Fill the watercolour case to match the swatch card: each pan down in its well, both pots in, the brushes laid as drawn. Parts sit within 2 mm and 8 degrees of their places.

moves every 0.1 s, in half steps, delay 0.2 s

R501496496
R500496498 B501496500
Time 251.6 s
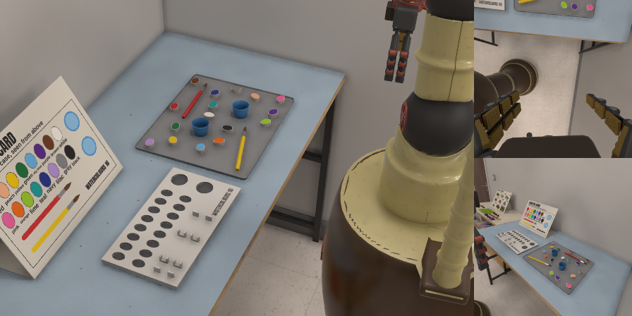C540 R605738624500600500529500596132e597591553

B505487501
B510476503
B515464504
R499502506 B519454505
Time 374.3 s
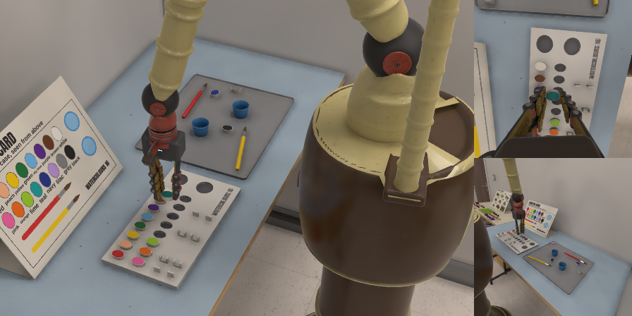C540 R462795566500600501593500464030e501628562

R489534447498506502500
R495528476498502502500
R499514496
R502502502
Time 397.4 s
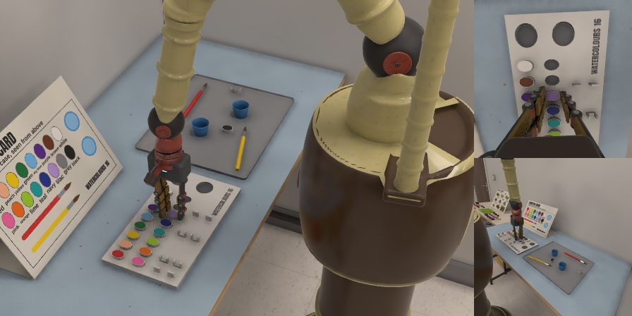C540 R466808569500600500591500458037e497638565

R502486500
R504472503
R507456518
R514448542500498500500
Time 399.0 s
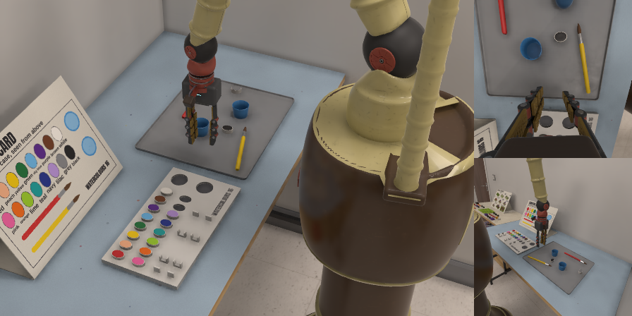C540 R485795634499600499595500469042e519629611

R538496622504492499500
R538496620504492499500
R538496620502492498500
R538498622502492500500
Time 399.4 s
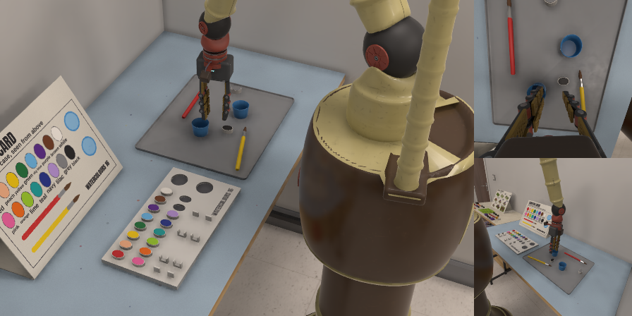C540 R493796661500600499597500475042e528633625

R536500622502494500500
R536504620502494498500
R534514611502494498500
R531524598
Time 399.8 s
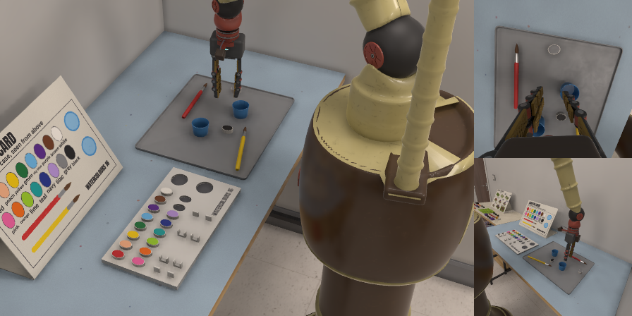C540 R501796687500600499598500480042e535641638

R521530566
R510528531
R503518507
hold
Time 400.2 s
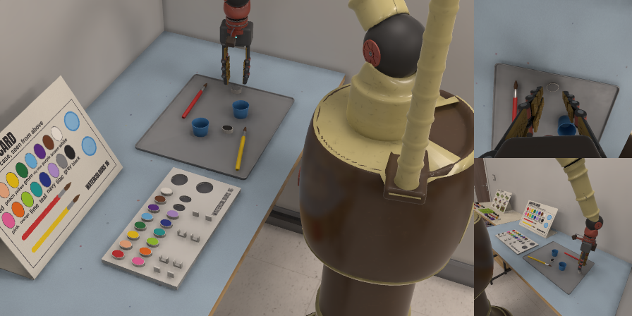C540 R507802706500600498598500482042e538652646

hold
hold
hold
hold
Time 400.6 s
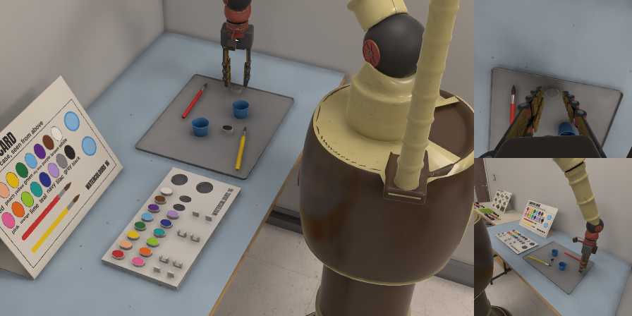C540 R507804706500600500598500482042e538653646

hold
R501496494
hold
hold
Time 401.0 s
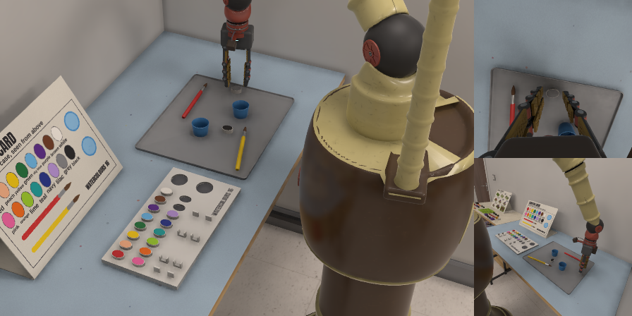C540 R507804706500600500598500482042e538653646

hold
R500508498
R500518498502500500484
R500520498
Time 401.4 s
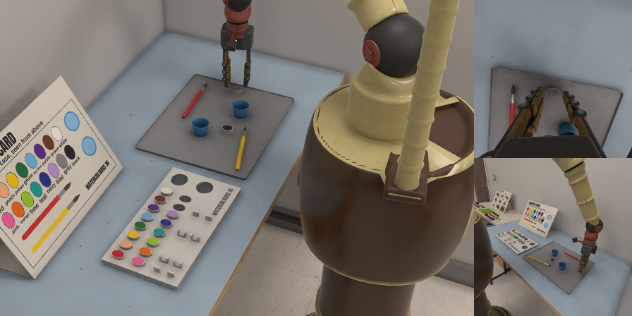C540 R507804706500600500598500482042e538653646

R500514498
hold
R502498498
hold
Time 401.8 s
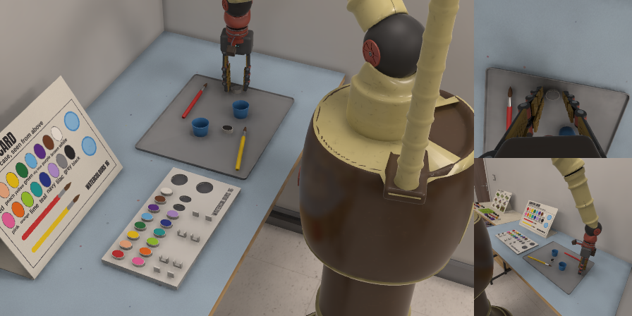C540 R507809706500600500598500482042e537656646

hold
hold
hold
R501480496
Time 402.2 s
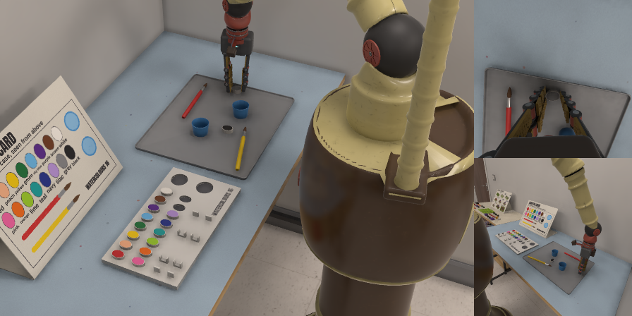C540 R507809706500600500598500482030e537656647

R500462492
R495442474
R489438447498500500500
R477446415498502500500
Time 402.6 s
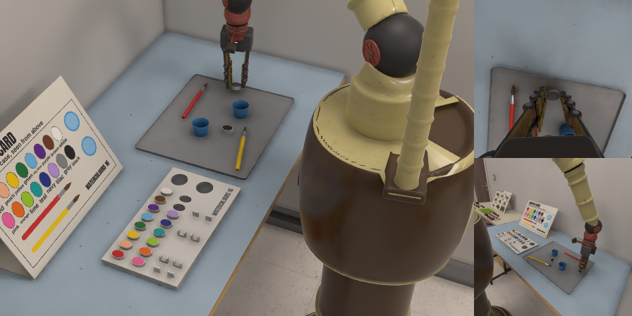C540 R506802704500600501598500482030e538650644

R470464388498506500500
R467482373498508500500
R464492370498508500500
R464498370498508500500
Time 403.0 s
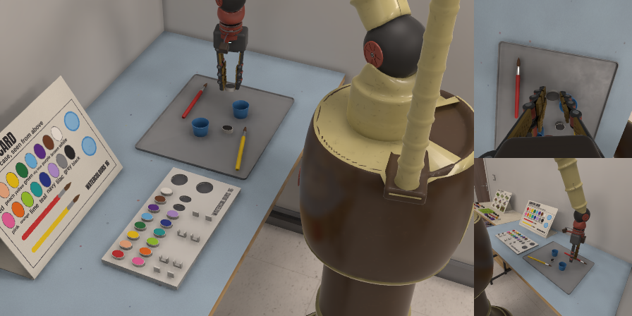C540 R500794682500600501598500479030e533637633

R466498370498508500500
R466498370498508502500
R466498370498510502500
R466498370498510502500
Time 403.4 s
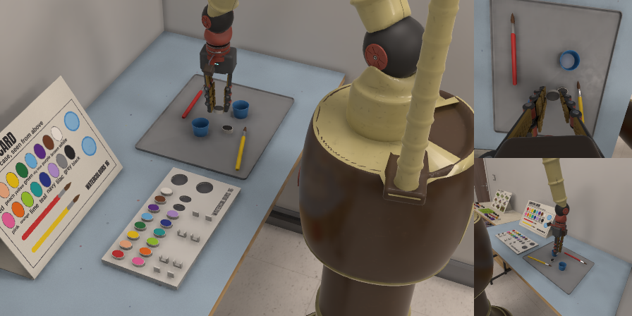C540 R492794654500600501596500473030e525630619

R466498370498508502500
R464496370498508500500
R464498370498508500500
R464498370498508502500
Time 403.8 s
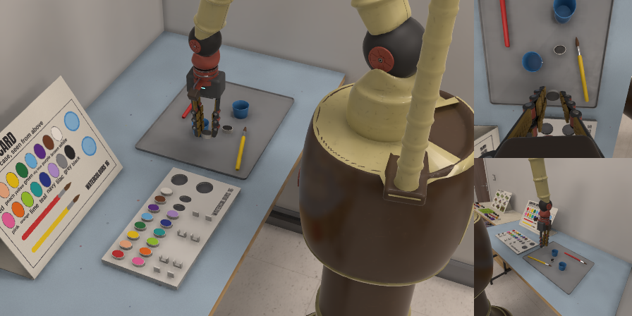C540 R484794626500600501594500466030e517627603

R464498370498510502500
R466500370498510502500
R465508372498508502500
R467518383
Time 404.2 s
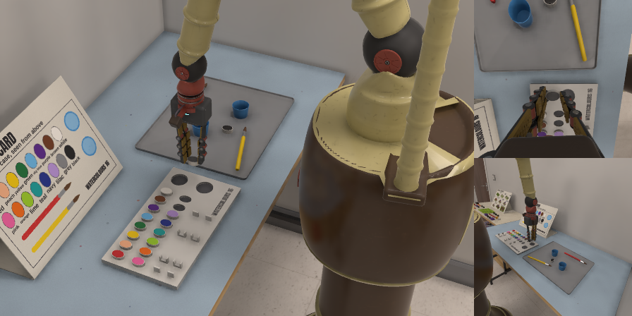C540 R476794598500600501591500460030e509626585

R472530400498504502500
R482536437
R492532472
R497518493
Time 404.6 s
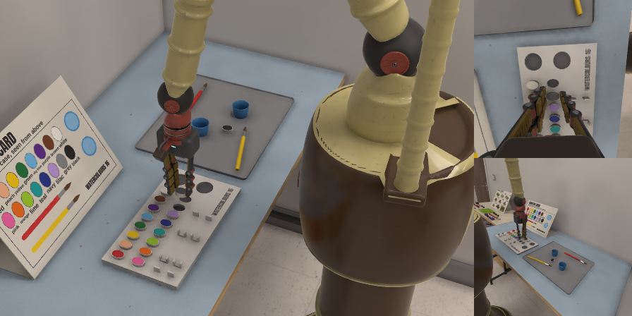C540 R470800577500600501590500457030e502631571

hold
hold
hold
hold
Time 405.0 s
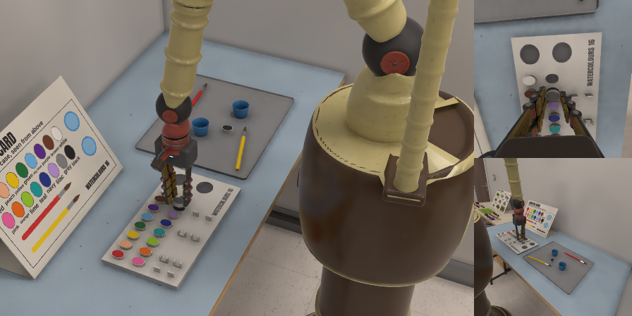C540 R470803576499600500590501457030e501633571

hold
R501498504
hold
hold
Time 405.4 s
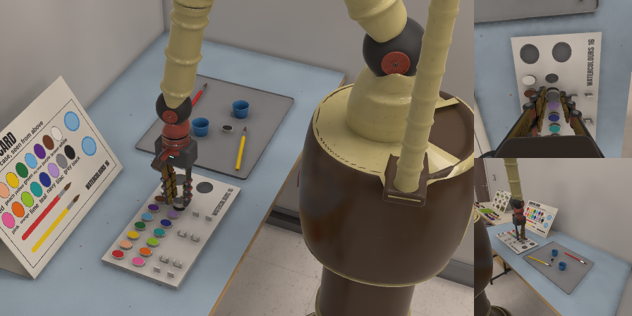C540 R469803576499600500590501457030e501633571

hold
R504504501
R504514503
R502516502
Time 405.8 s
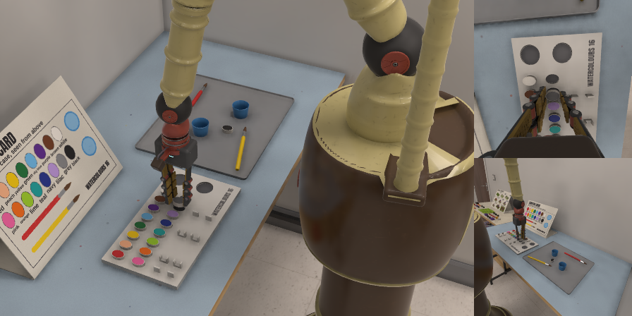C540 R470804577499600500590501457030e501633571

R500512502
R502508500
R504506501500500500500
R504506503
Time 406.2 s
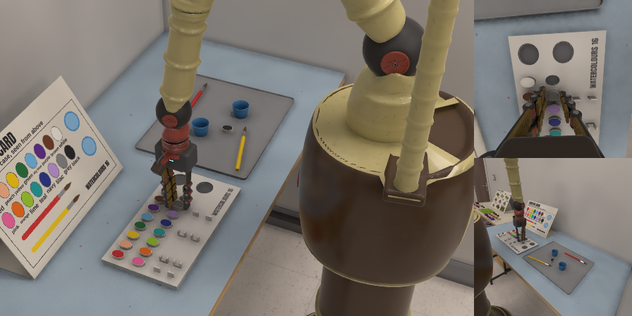C540 R469807577499600500590501457030e499636571

hold
hold
R502496500
hold
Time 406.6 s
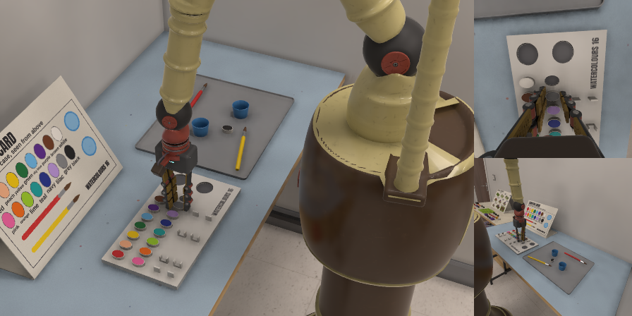C540 R470808577500600500590500457030e499637572

hold
hold
R504498503500500500512
hold
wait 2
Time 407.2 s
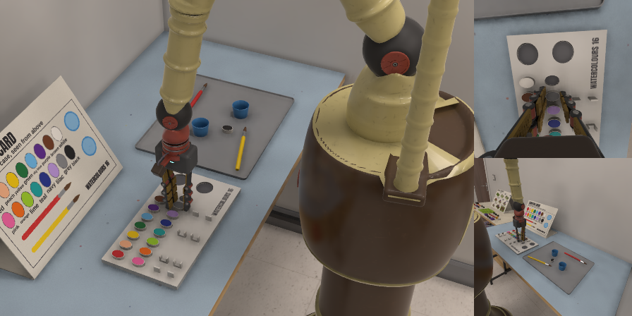C540 R470808577500600500590500457030e499637571

hold
R502496500
hold
R502486500
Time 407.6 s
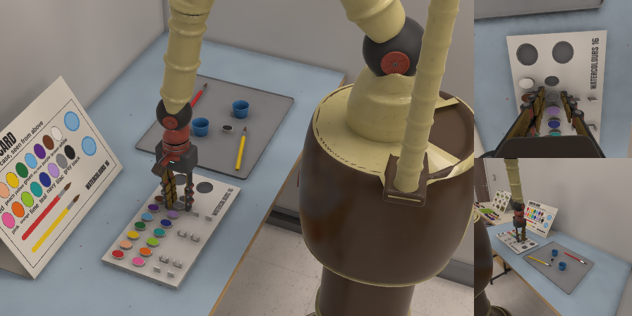C540 R470808577500600500590500457042e499637571

R502472502
R507456518
R517450538
R528454569500498500500
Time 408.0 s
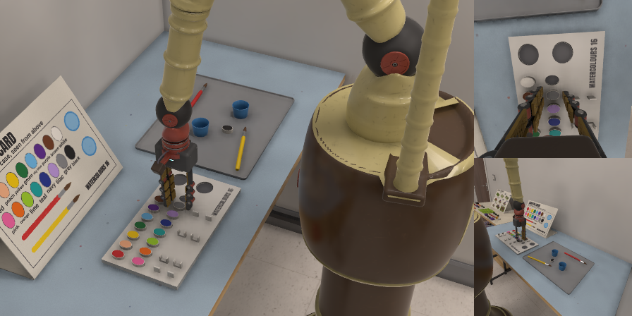C540 R470804577500600500590500457042e501632572

R538468600500496500500
R545482616500494500500
R544492620500494498500
R547496618500494498500
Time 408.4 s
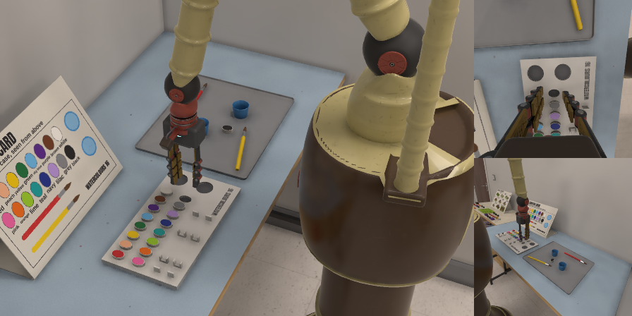C540 R476796594499600500591501459042e509626585

R546496620502494498500
R546498620502494500500
R547498618502494500500
R547502618502494498500
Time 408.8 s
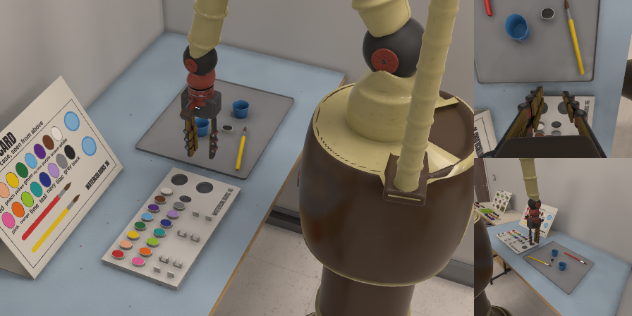C540 R486795620499600499593500463042e517627603

R545504618502492498500
R541516609502494498500
R537526596
R526532563502498498500
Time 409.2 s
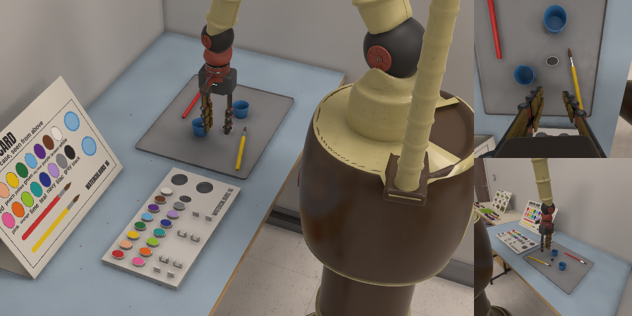C540 R495796645499600499595500467042e526631618

R512528531
R505518507
hold
hold
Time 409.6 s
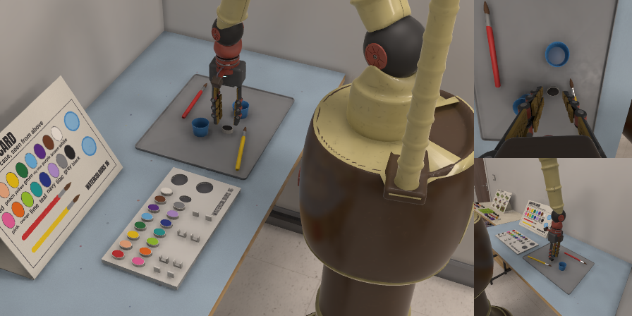C540 R500803657500600499595500469042e527637625

hold
hold
hold
hold
